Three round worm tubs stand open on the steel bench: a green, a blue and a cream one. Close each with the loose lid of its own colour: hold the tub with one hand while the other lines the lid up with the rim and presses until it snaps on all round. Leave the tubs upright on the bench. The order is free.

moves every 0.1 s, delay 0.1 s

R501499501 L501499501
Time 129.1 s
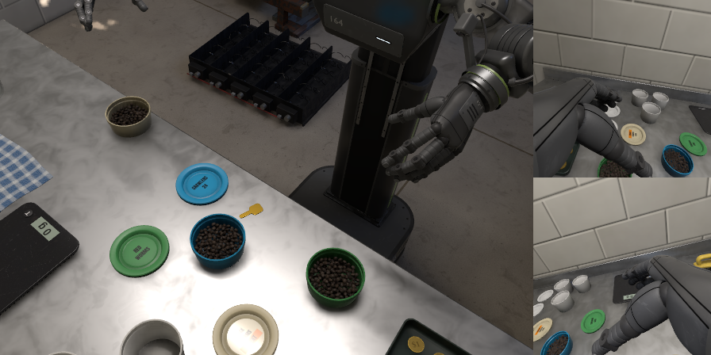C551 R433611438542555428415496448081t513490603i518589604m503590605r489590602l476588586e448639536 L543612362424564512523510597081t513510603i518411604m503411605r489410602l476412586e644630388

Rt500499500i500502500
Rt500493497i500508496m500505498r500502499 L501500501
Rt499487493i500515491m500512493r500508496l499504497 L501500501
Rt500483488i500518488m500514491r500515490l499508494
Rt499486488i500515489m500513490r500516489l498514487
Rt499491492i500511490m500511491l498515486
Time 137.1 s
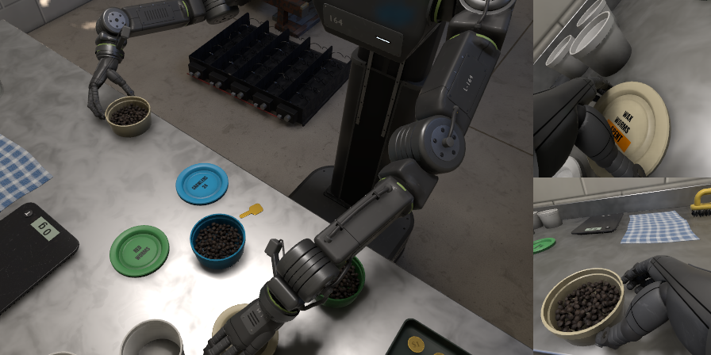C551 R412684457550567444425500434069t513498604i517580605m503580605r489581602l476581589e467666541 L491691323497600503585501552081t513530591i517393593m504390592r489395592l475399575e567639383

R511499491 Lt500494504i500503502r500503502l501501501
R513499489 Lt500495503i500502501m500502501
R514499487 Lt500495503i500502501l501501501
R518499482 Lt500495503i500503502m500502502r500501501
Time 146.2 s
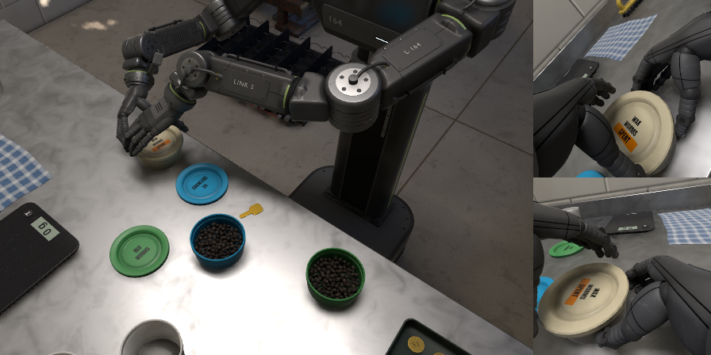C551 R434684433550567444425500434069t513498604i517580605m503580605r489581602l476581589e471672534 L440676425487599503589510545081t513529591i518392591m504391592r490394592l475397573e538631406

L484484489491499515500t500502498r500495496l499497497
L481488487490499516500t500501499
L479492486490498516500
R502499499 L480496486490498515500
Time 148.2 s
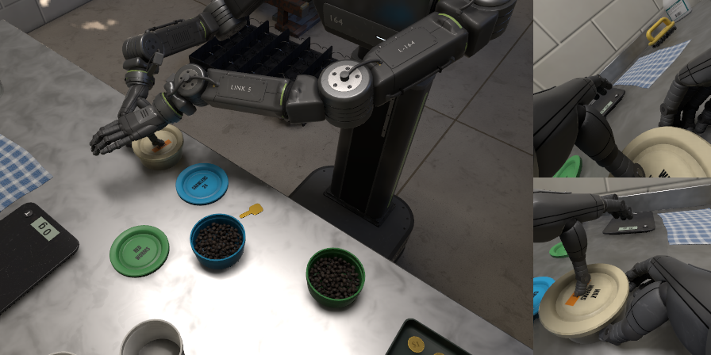C551 R434684433549567444425500434059t511504605i517577605m503575605r490571602l478573592e471672534 L428676417462591486581540543081t512531589i518390589m504389591r490389588l474395571e536635411

Rt502495501i501504501m500507500r500509501l499506498 L501489498
R501499500t502491500i501506500m500509500r500511500l499509497 L501484499t501501500
R501499501t501491499i500507500m500508500r500510500l499510496 L501482500
Rm500504500r500508499 L502487501
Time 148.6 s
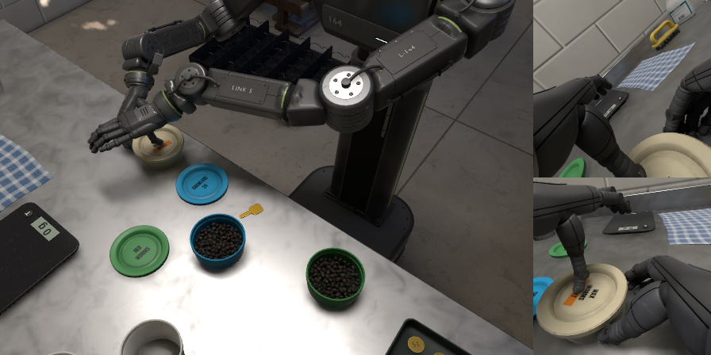C551 R434684433550567444425500434071t513498605i518581606m503582605r490581603l477581589e471672534 L427672416459590484579544543081t513532589i518390589m504389591r490389588l474395571e537635410

Rr500503500l500502499
hold
hold
hold
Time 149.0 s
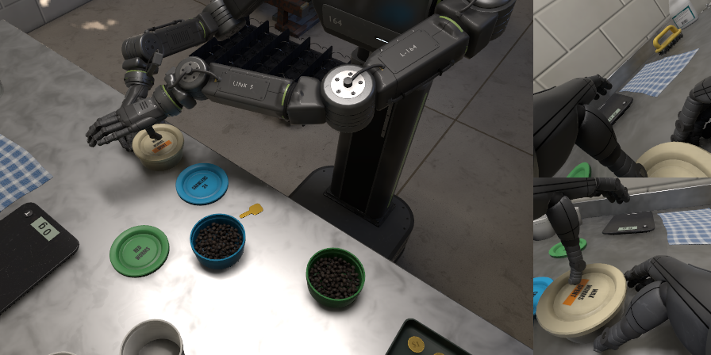C551 R434684433550567444425500434078t512494604i518585606m503584605r490585602l477584588e471672534 L427670416458589484579545542081t513532589i518390589m504389591r490389588l474395571e537635409

R502487501501500501500 L508491496503500501500t500495505i500506505m500506505r500506505l502505506
R503474501501500502500 L517483491507499502500t500489509i500511509m500512509r500511509l502510510
R509463497503498509500 L529480479511498502500t500489508i500511509m500513509r500512509l502511510e525496465
R518460491504497515500t500497499i500503499m500504500r500503500l500503499 L539483468514497503500t500492505i500512508m500513508r500513508l501511509e536495456
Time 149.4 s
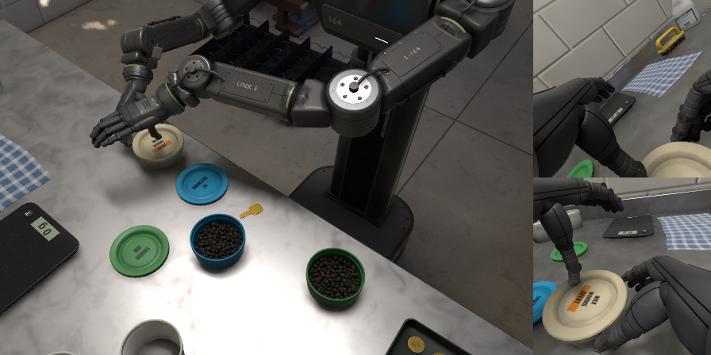C551 R434677433547569446426499433078t512494604i517585606m503584605r490585602l477584588e468670534 L432666414457589490577543546081t513523596i518399597m504399599r490399596l476404580e541634403

R528462483505496520500t500492497i500508497m500509498r500509498l500508495 L545489460516496503500t500495503i500513508m500513507r500513506l500510507e543498455
R534468478506495521500t500487494i500514493m500514494r500512495l500512491 L547494457517496503500t500496502i500513506m500512504r500512504l500510506e548502458
R538475475506495522500t500484491i500516491m500514492r500513492l499515488 L547498456517496502500t499495503i500513504m500512502r500511502l500509505e550505464
R540482473506495522500t498487492i500514491m500513492r500509494 L546501456516497502500t500494503i500510501m500506500l500505503e551506469
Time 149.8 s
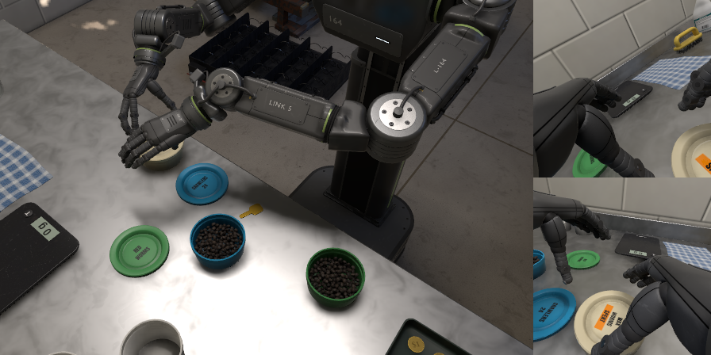C551 R444666426531583454431486429081t512481599i517596601m503598600r490597598l477595581e464667529 L447663399453588505574535558081t513517600i518414605m504415605r490414602l477416588e558635387

R541487471506495522500i500509493r500509494e487493469 L546503456516497503500t500492503m500505500r500506500e552506473
R542493470506495521500t501496497i500506494l499503497e483488468 L546504455517496503500t500491503e552504477
R542499470506495521500e483485466 L546506455517496503500t500493502m500501500e551503481
R540504471506495521500e488488464 L545507456517496503500t500493502i500502501m500503500e549501485
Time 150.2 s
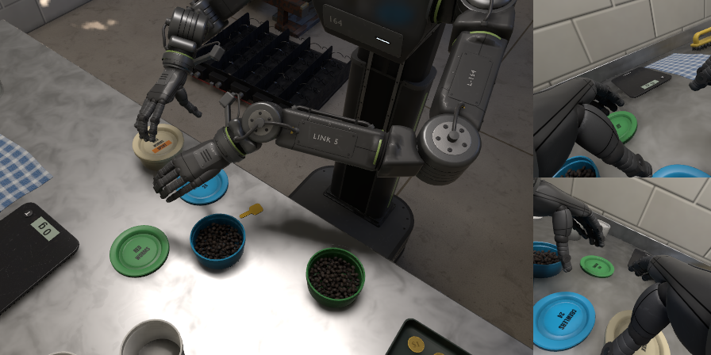C551 R460663415507593463442473423081t513473593i517605594m503606595r490606592l475602574e459664518 L465664382449583522569524568074t513506604i518420605m504419605r490420602l476419589e576636379

R535509474505495519500e497495465 L544509456516496503500i500499500m500501500e547499488
R529513478505495517500 L544510456516496503500t500496500i500499500
R521514484503496513500 L544511456516497503500
R514511490502498509500 L543512457516497503500
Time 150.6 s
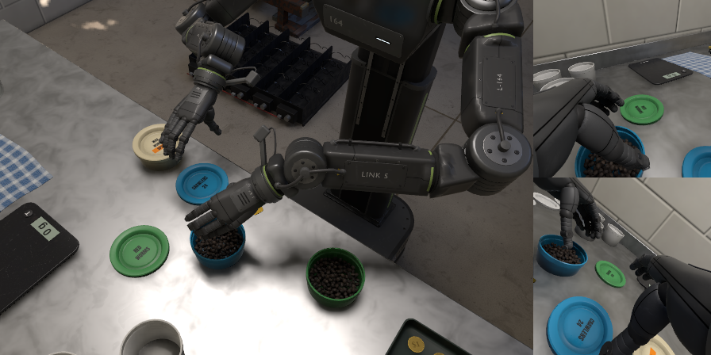C551 R468667408491594468452467419081t513473593i517605594m503606595r490606592l475602574e459664507 L478668368446577534566513574069t513501605i518420605m504420605r490420602l477419589e593636375

R508507495501499505500 L538513462515497503500
L532512468513497502500
L524511476510497501500
L517508483507498501500
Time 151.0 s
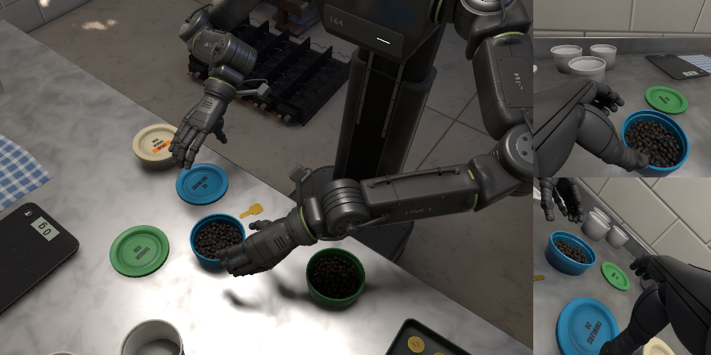C551 R470669406487594468454466418081t513473593i517605594m503606595r490606592l475602574e460665505 L490672356442568545563503578069t513501604i518420605m504420605r490420602l477419589e602635374

L510505492
hold
hold
hold
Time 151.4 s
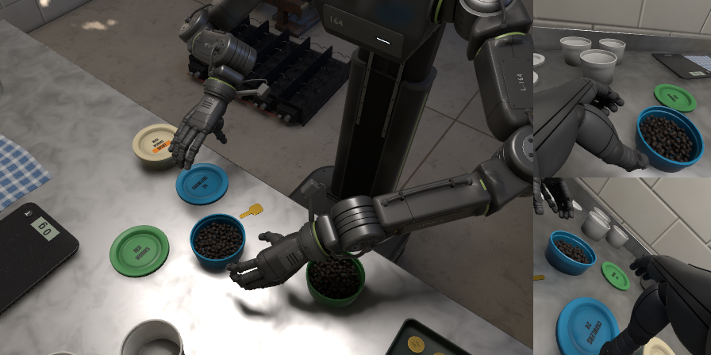C551 R470669406487594468454466418081t513473593i517605594m503606595r490606592l475602574e460665505 L492673354442567546562500578069t513501604i518420605m504420605r490420602l477419589e604636375

hold
L500499501
R500499502
R499500502
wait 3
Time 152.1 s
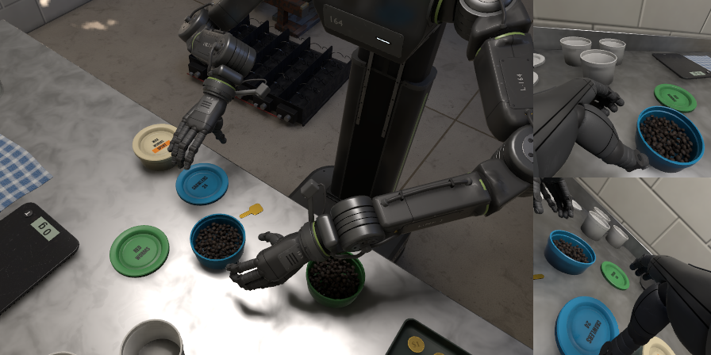C551 R469669406487594468454466418081t513473593i517605594m503606595r490606592l475602574e460665505 L492673354442567546562500578069t513501604i518420605m504420605r490420602l477419589e604636375

R498508498505500497500 L498505503
R496517495510499495500 L496510506
R495526493514499492500e493489486 L493516508
R494531493517499491500e488481484 L491518509
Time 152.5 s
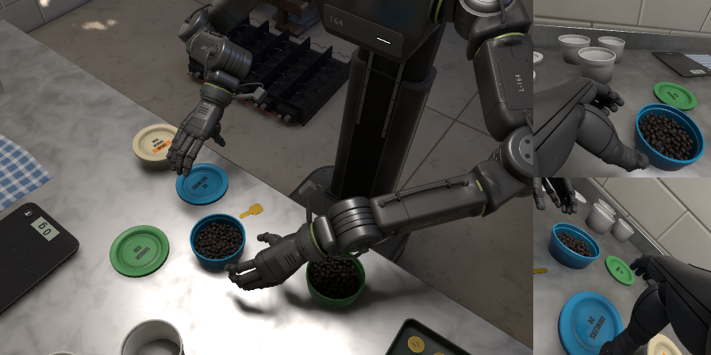C551 R468675405492597478453477415081t513473593i517605593m503606595r490606592l475602574e459664503 L491676355442567546562500578069t513501604i518420605m504420605r490420602l477419589e602638375

R494532494517499490500e487479484 L490518510
R496530496515499491500e490482485 L491516509
R498524499510499494500e493488491 L492512509
R499517500e495492496 L493508508
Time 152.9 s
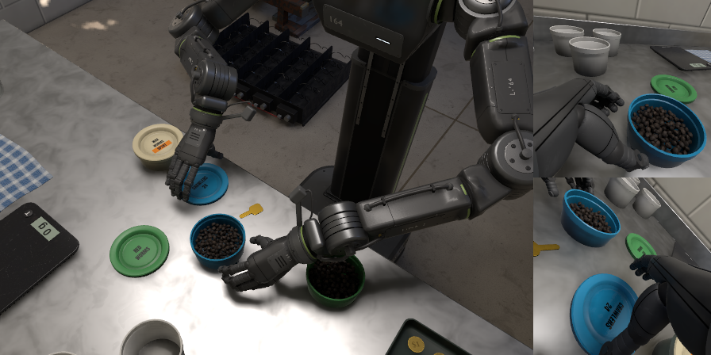C551 R467686403503600496453498412081t513473593i517605593m503606595r490606592l475602574e456657498 L487683358442567546562500578069t513501604i518420605m504420605r490420602l477419589e599641376

R500512501e497495499 L494504507500499499500
R500508501t500503502i500498502m500497502r500497502l501497503e497496500 L495501506
Rt500507505i500492506m500491506r500492506l501492507e498497500 L496499505
Rt500512507i500488508m500489507r500489508l501490509 L497499504500500500500
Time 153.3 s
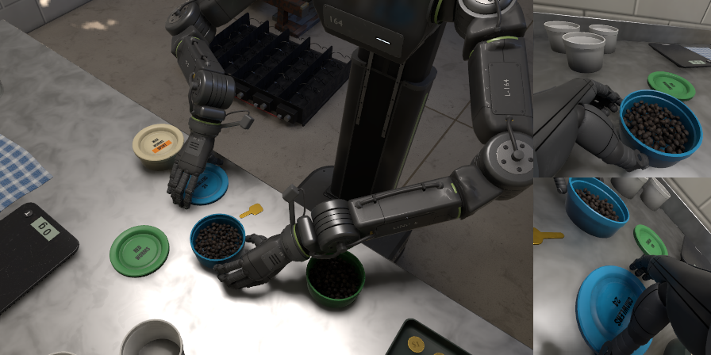C551 R467689404504600497453499412081t513476595i517603596m503604597r490603594l476599577e454656498 L485684359442567546562500579069t513501604i518420605m504420605r490420602l477419589e597641376

Rt500506504i500499500m500498500r500495503l500497503 L497499503
Rt500503501i500500499m500497500r500498501l500499501 L498499503
R501502501 L498499503
Rt500504501i500498501m500497501r500499501
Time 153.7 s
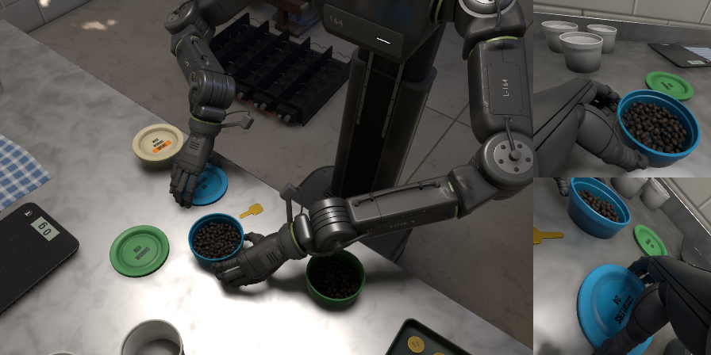C551 R467689404504600497453499412081t513479598i517600597m503602598r490598598l476594581e454655498 L484684360442567546562500579069t513501604i518420605m504420605r490420602l477419589e596641376

Rt500505502i500497502m500496502r500498501l500499501
R501500501t500506502i500496502m500495502r500497502l500498501e498495498
Rt500507503i500495502e497495498 L500500501
Rt500508504m500494503l500499501 Le498497499
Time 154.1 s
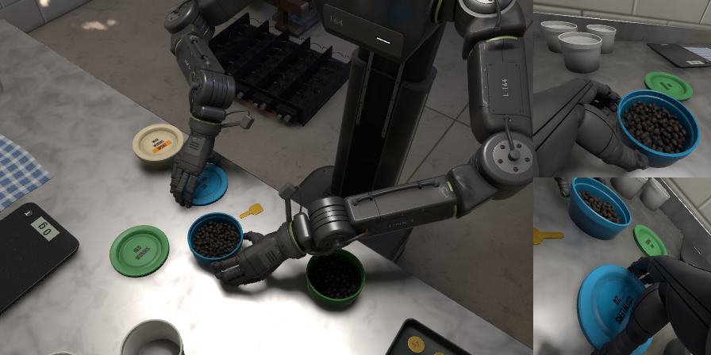C551 R467689403503600497453499412081t513481598i517599598m503600598r490597599l477592582e453654498 L484684360442567546562500579069t513501604i518420605m504420605r490420602l477419589e596641377

Rt500508504i500495502m500496502
hold
Rt500508503r500496501l500499501
Rt500509503i500495503m500495502
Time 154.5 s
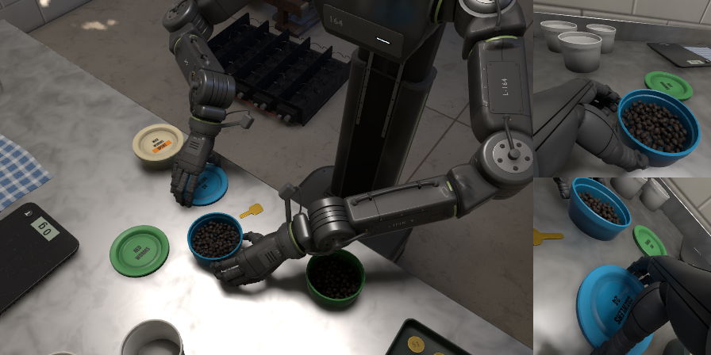C551 R467689403503600497453499412081t513482599i518598599m503600599r489595599l476592583e453654498 L484684360442567546562500579069t513501604i518420605m504420605r490420602l477419589e596641376

hold
Ri500494503r500498501l500499500 L500499502
L499499502
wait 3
R501497501t500510504m501494503r501497501l500499501
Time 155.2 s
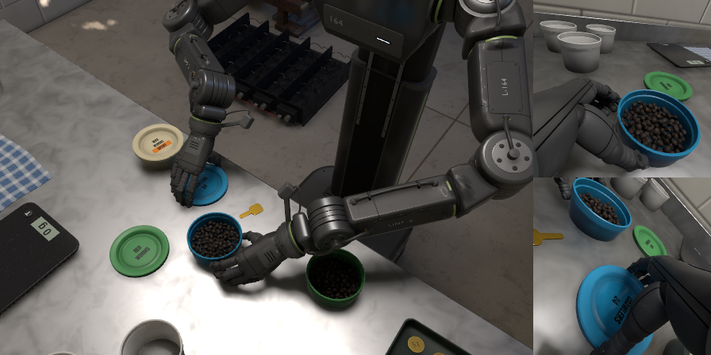C551 R467689404503600497453499412081t513482599i518598599m503600599r489596599l477591583e453654498 L484684360442567546562500579069t513501604i518420605m504420605r490420602l477419589e596641376

R501491500e496491496
R502480496498500501500e491481493
R503470490495499503500t499510503i499495502m500496501e488474490
R506465476491498505500e494478481
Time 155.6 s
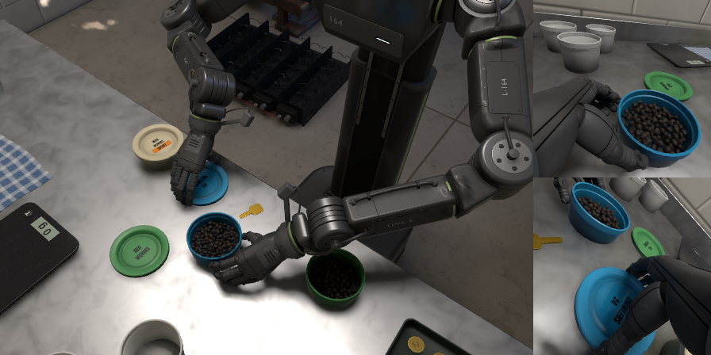C551 R467685402503600496453498412081t513482599i518597599m504599601r490595600l477590584e451649496 L484684360442567546562500579069t513501604i518420605m504420605r490420602l477419589e596641376

R510465461489497506500
R512474448493496503500
R514485441499496500500
R514496442506496497500
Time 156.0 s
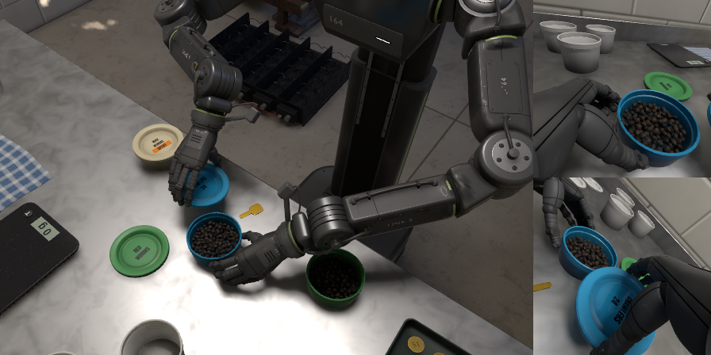C551 R470674385499599487457488410081t513483599i517597599m503599600r490596599l477590584e454644482 L484684360442567546562500579069t513501604i518420605m504420605r490420602l477419589e596641376

R513502449509496496500
R511505463508497496500
R509506475505498497500
R506504488
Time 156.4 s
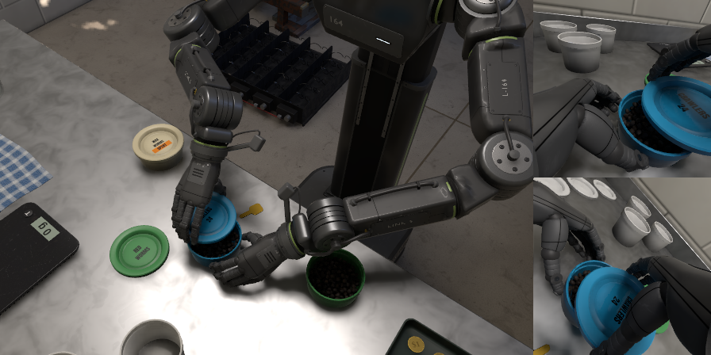C551 R474675370504600497460499408081t513483599i517597599m503599600r490596599l477590584e463641466 L484684360442567546562500579069t513501604i518420605m504420605r490420602l477419589e596641376

R503502496501500500500
R501500500
hold
hold
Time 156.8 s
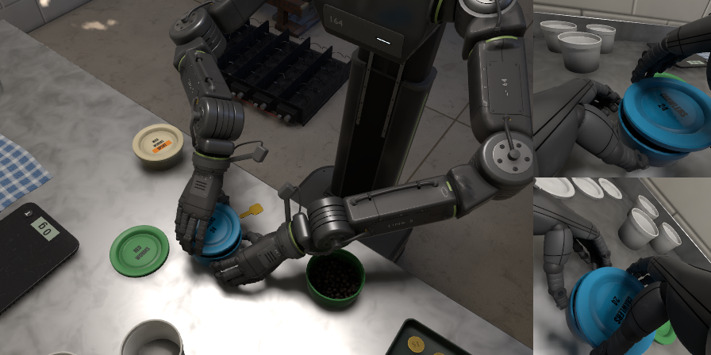C551 R475676369504600498460500408081t513483599i517597599m503599600r490596599l477590584e464641465 L484684360442567546562500579069t513501604i518420605m504420605r490420602l477419589e596641376

R502501500496500497500
R503502498494500495500
R503504498494500496500
R503504498t498510503i500495502m500497501r501496501
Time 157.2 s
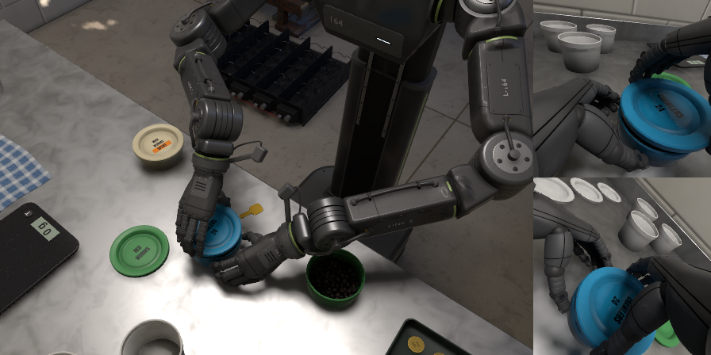C551 R476677367508599492460496408081t513483599i517597599m503599600r490596599l477590584e464642466 L484684360442567546562500579069t513501604i518420605m504420605r490420602l477419589e596641376

R502504499
R502504500
R501504501
R500504502
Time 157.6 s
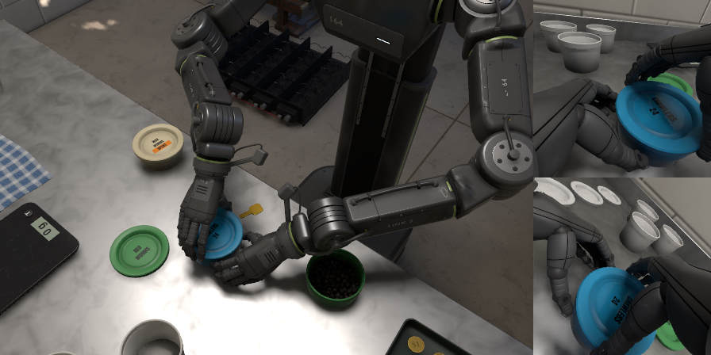C551 R476679367508599492460496408081t513483599i518597599m503599600r490596599l477590584e464643466 L484684360442567546562500579069t513501604i518420605m504420605r490420602l477419589e596641376

R500504502
R500504502 L500499502
hold
hold
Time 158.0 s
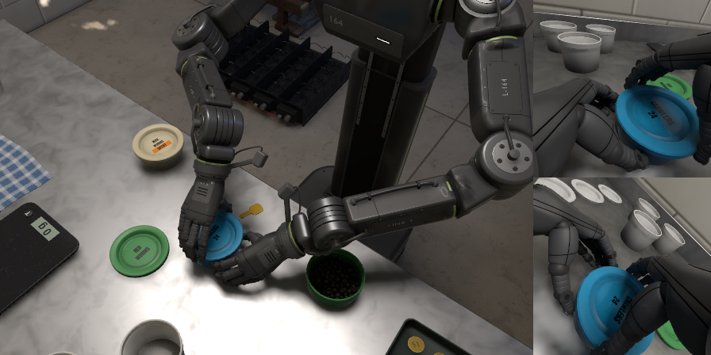C551 R476680367508599492460495408081t513483599i518597599m504600600r490596599l477590584e465644466 L484684360442567546562500579069t513501604i518420605m504420605r490420602l477419589e596641376

hold
R500500501t499506502i499496501m500497500r500497501
Rt500502500i500499500m500499500r500499500 L500499502
R500499501t500499500i500501500m500501500r500501500l500501500
R500498501t500498499i500501499m500501499r500501499l500502499
R500495501t498498499i500502499m500502499r500502499l500502498 L500499502
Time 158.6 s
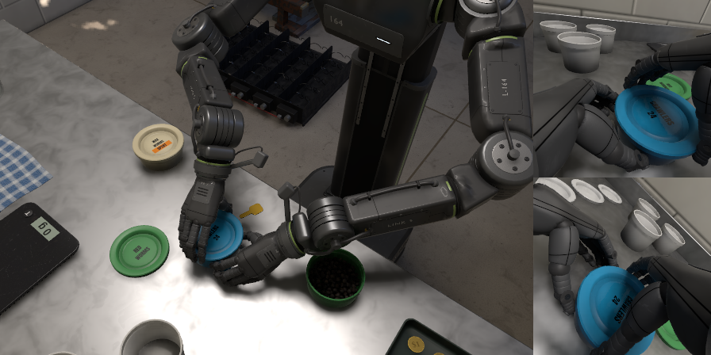C551 R476680367508599492460495408081t513481599i518599598m503601600r489597598l477591584e465644466 L484684360442567546562500579069t513501604i517420605m504420605r490420602l477419589e596641376

R500492501t499498499i500502498m500503498r500503498l500502498
R499486498495500502500t500494496i500506496m500506496r500508494l500506495e497494499
R496483493491501505500t500489491i500510493m500509492r500510492l497514487 L500499502
R493482488486501508500t501490491
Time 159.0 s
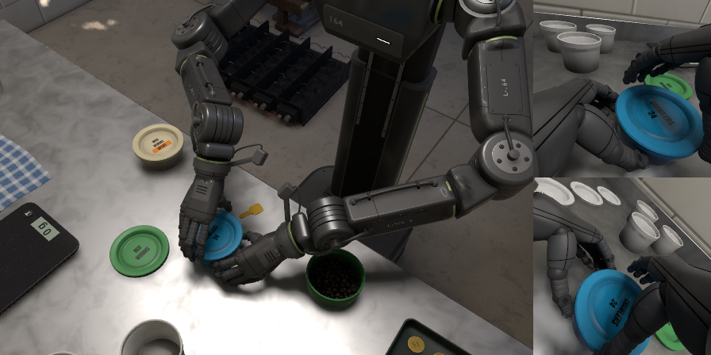C551 R476676366505599487460490409081t512475595i518605594m503607595r489604593l476597579e464643466 L484684360442567546562500579069t513501604i517420605m504420605r490420602l477419589e596641376

R490483483484502509500t501495495i500505496r500507495
R488487480483502510500t501498498l499503496 L500499502
R487491478483502510500
R488495478484501509500
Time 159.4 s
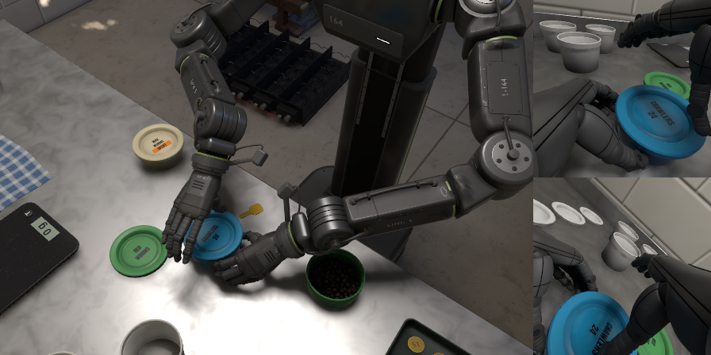C551 R472671359495595470460471413081t513469589i518610590m503611591r489611588l474604571e465644466 L484684361442567546562500579069t513501604i517420605m504420605r490420602l477419589e596641376

R489499481486501508500 L500499502
R493505488490501505500m500499500
R497510495
R499512500
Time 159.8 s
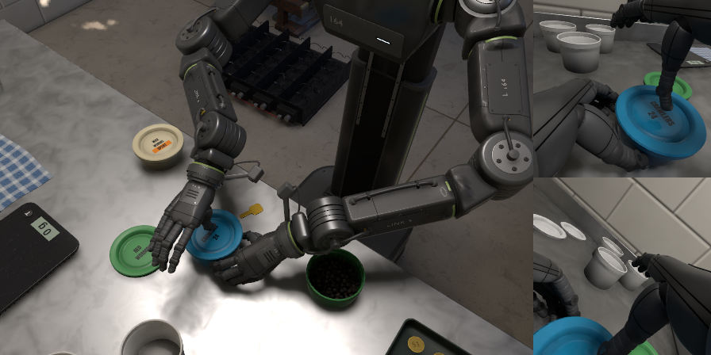C551 R468671352487589457463455419081t513469589i518610590m503611591r489611588l474604572e467647465 L483684361442567546562500579069t513501604i518420605m504420605r490420602l477419589e595641376

R500511501 L500499502t500497500i500503500m500503500r500503500l500502501
R500509501 Lt500495501i500504501m500501500l500503501
R500510502 Lt500490501i500506501m500502500r500506500l500506502
R500512501 Lt500499500i500502500r500501500l500501500
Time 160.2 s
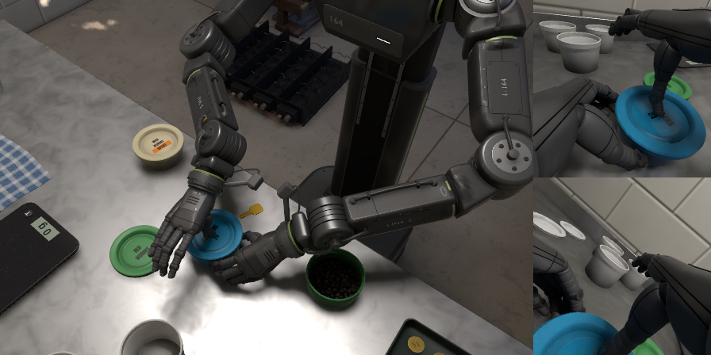C551 R468674352487589456462455419081t513468589i518610590m503610591r489611588l474604571e468648465 L484684361442567546562500579063t513497605i517421605m504422605r490423602l477422591e595641376

R500513501 L499500502t500499500i500503500r500504500l500501501
R499514501 Lt501495500i500506501m500502500l500502501
R499515501 Lt501489500i500508501m500503500
R498515501 Lt501491500i501507501
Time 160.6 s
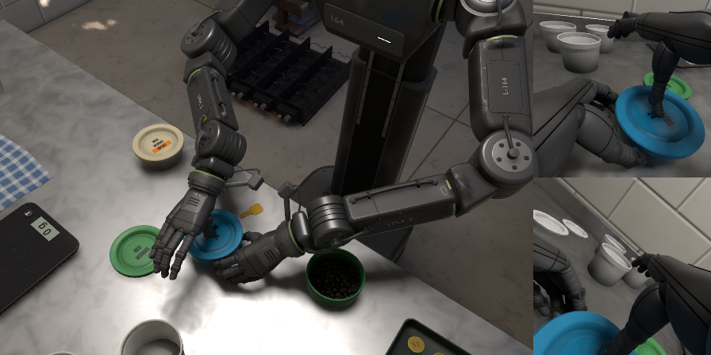C551 R468675352488590458462457418081t512469589i518610590m503610591r489611588l474604571e469647464 L484684361442567546562500579061t512496605i517421605m504423605r490427602l476424591e595641376

R498514501 Lt501494500r499502500l500502500
R498509501e501506503 Lt501497500i501505500l500502500
R498504502 Lt501499500i500504500r500501500l499500500
R498497502 Lt500499500i500501500r501499500l500499500
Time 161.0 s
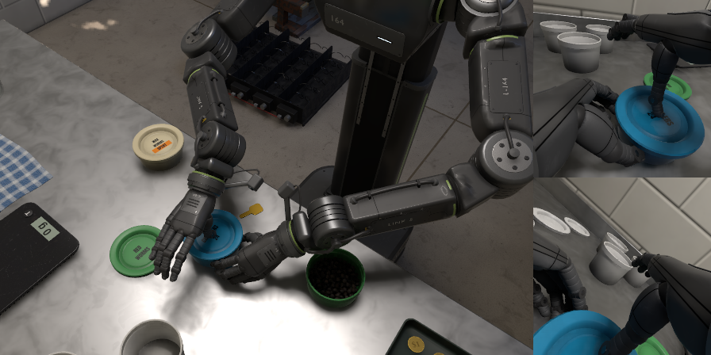C551 R468675352488591459462458417081t512469589i518610590m503610591r489611588l474604571e468646464 L484684361442567546562500579059t511495605i517422605m504425605r489428602l477426592e595641376

R499491502 L499499501t500499500i500499500m500499500r501498500l499498500
R499485501 L500499501t500500501i500498500m500498500r500497500
R500483502t501500499 L501499501t500501500i500497500m500497500r500497500l499498499
R501487502 Lt500503500i500496500m500497500r500497500l499497499
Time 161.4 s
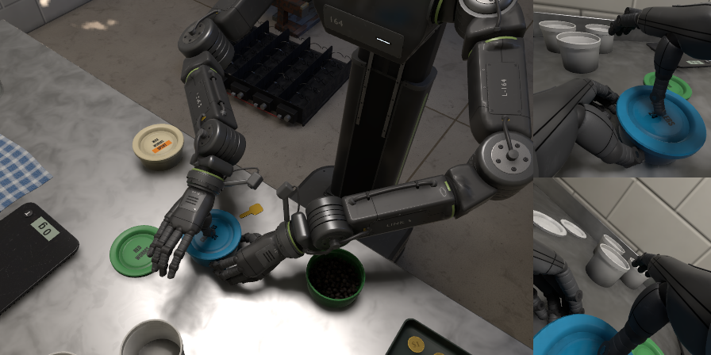C551 R468671352487589457462455419081t513469589i518610590m503610591r489611588l474604571e467646464 L483684360442567546562500579061t511496605i517420605m504424605r490426602l477424591e595641376

R501493502499500501500t499500500 Lt501507500i500494500m500493500r500493500l499493497
Lt501509500m500493500r500491500l500493497
Li500499500r500492500l500493497
hold
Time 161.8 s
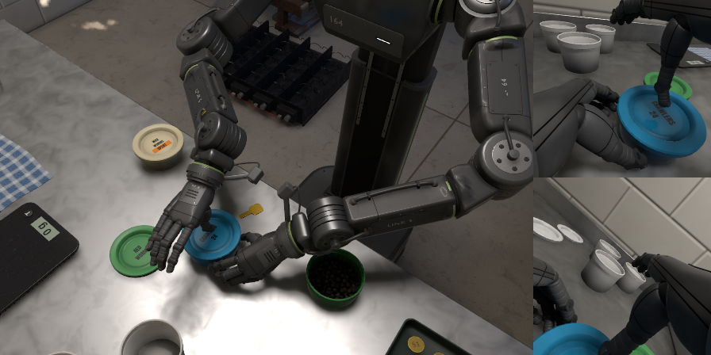C551 R468670352486589456463454419081t512469589i518610590m503610591r489611588l474604571e467646465 L484684360442567546562500579076t512504605i517414605m504417605r490418602l477419590e596641376

R499498502t500502502i500496503m500498502r500496503l501497503 L501498501i501501500
R496492506501501500500i500498501m500500501r500495504 L506489499
R491485511502502499500t500504503i500497502m500499501 L513480496t501501500
R480482519504502498500t500503503i500498502m500496503 L526472491500499500500
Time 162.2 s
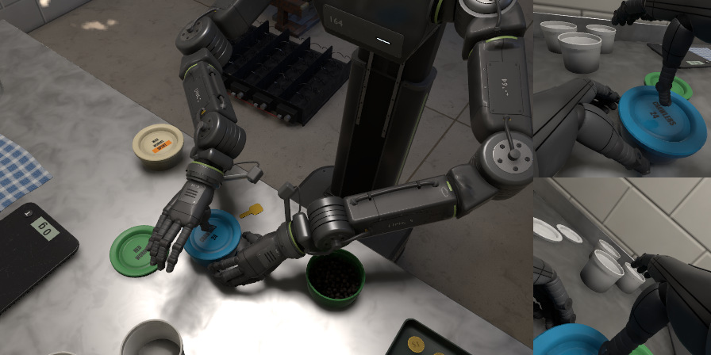C551 R466668353486589457462455419081t512471591i518607592m503610592r489607592l476600576e465645465 L485681359442567546562500579077t512506605i518415605m504416605r490415602l477415588e598639376

R469484525505503498500t500501500i500499501m500499500e479487516 L539470487500497500500t500498500i500504500m500503500r500504500l500502501
R460492527505503498500t500499500i500499501m500498501e478488520 L548472484500496500500t500496500m500504500l500504502
R456500527505504498500t501500500i500498501e480490520 L553477484500496500500t500496500
R459506523505503498500t500503503i500497502m500498501 L555484484500496500500t500496500i500502500l500502501
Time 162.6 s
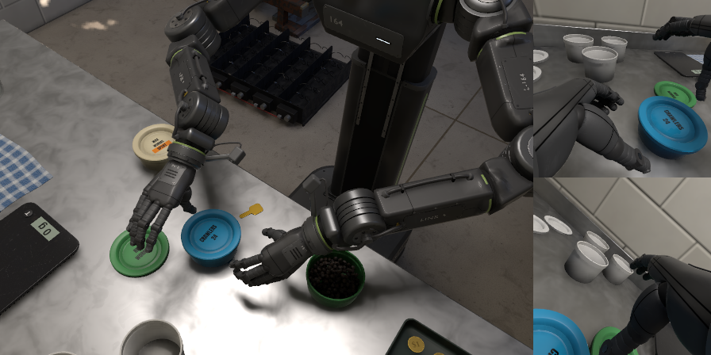C551 R456664361487592462458460418081t512472592i518606593m503607593r489606592l476600576e458641472 L498672354440567544559500581071t513503605i518419605m504419605r490419602l477418589e613633375

R465511519505503499500t500501500i500499500m500501500 L557489484500496500500t500499500i500501500
R475512513503502499500t500502501i500498501m500500501 L558493483500496500500
R484511508502502499500t500499500i500501500m500499502 L558496483500496500500
R491507505t500501501i500500501m500499500 L559500484500495500500
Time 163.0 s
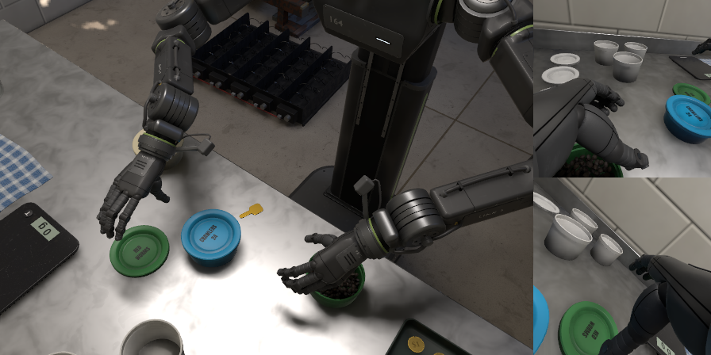C551 R444668367487594467455465418081t513474593i518603594m503607594r489606592l476600576e455640476 L518668348438567540554500584069t513501605i518420605m504420605r490419602l477419589e630629379

Rt500505503i500498501m500499500 L557503485500495500500
Rt500500499i500501499 L552507487500496500500
Rt500498499m500500501 L543509489500497500500
L532510492500498500500
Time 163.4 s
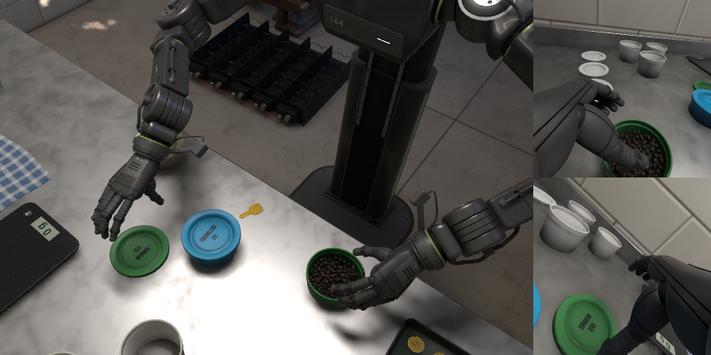C551 R443669367488594468454466418081t513476594i518604595m503606594r489606592l476600576e455641477 L538670342435567537549500587069t513501605i518420605m504420605r490419602l477419589e642626385

L521510495500498500500
L511506498
L505503500
hold
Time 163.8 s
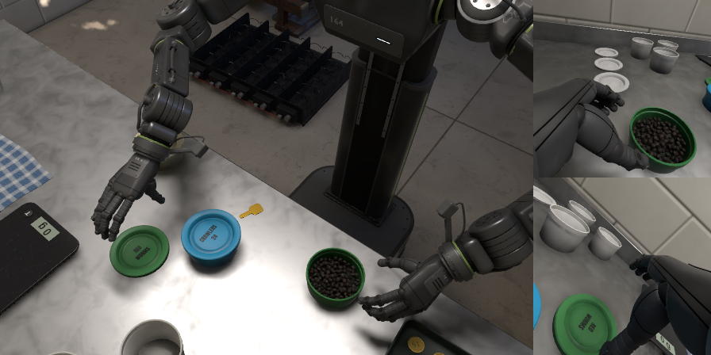C551 R443669367488594468454466418081t513473594i518605594m503606595r489606592l475600575e455641477 L545673340434567535547500588069t513501605i518420605m504420605r490419602l477419589e645626387

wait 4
L499499502
hold
hold
hold
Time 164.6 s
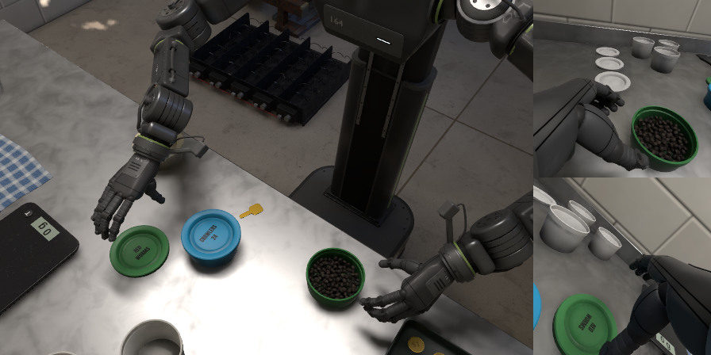C551 R443669367488594468454466418081t513473594i518605594m503606595r489606592l475600575e455641477 L545673340434567535547500588069t513501605i518420605m504420605r490419602l477419589e645626387

R498508497505500498500 L497507502
R497517493510499495500 L494515503
R496527490515499492500 L490522505e489508494
R496532489517499491500 L488523505
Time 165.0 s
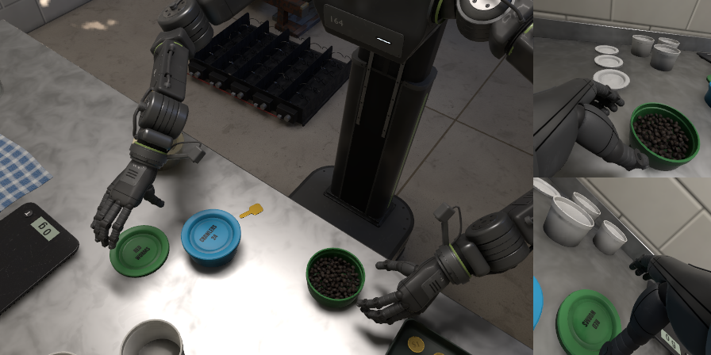C551 R442675365493597478453477415081t513473594i518605594m503606595r489606592l475601575e458639471 L543678340434567535547500588069t513501605i518420605m504420605r490419602l477419589e643628386

R496533491517499491500 L488519506
R497530495516499492500 L490513506500500499500
R499523499510500495500 L492506506
R500517502505500498500 L492502506
